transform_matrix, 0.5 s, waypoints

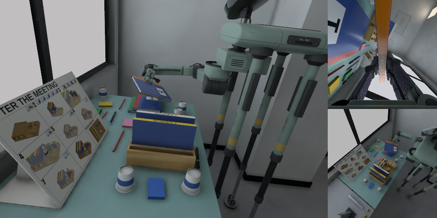R 588 -150 922, -12 99 -8, -44 2 90, 16. Base. Camera 460 983 1269, 1 -91 -41, -99 -6 10
matrix: -0.891 -0.437 -0.120 0.588 -0.143 0.019 0.990 -0.150 -0.431 0.899 -0.080 0.922; gripper: 0.016
base: 0.000 0.000 0.000

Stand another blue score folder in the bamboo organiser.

matrix: -0.565 -0.693 -0.448 0.569 -0.478 -0.167 0.862 -0.039 -0.673 0.701 -0.237 0.977; gripper: 0.008
